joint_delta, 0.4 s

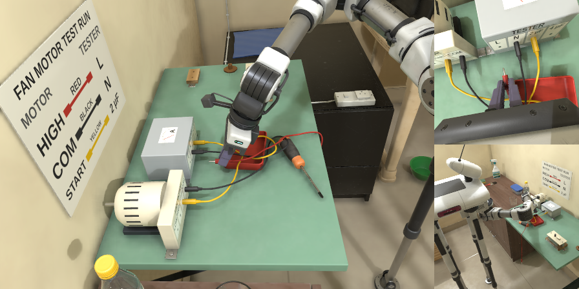R joints 65 106 -94 130 -103 65 68, 699 6 911, 42 3 -91, 5 -100 0, 10. Torso joints 613. Base. Camera 573 607 1485, 17 -74 -65, -99 -12 -11

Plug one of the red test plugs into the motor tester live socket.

R500500500500500500500490 B500500500
